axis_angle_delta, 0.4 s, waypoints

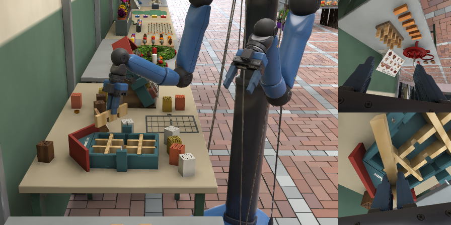R 454 -427 177, 26 -3 -97, 10 99 -1, 13. L 555 133 406, 69 -12 -71, 17 99 0, 72. Base. Camera 1761 509 797, -83 -43 -36, -46 89 2

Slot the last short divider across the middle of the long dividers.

right position: 2.5 7.2 -2.6; rotation: 0.01 0.01 1.00 30.9; gripper: 0.0
left position: 0.0 0.0 0.0; rotation: 0.79 0.38 0.48 0.1
base: 0.0 0.0 0.0
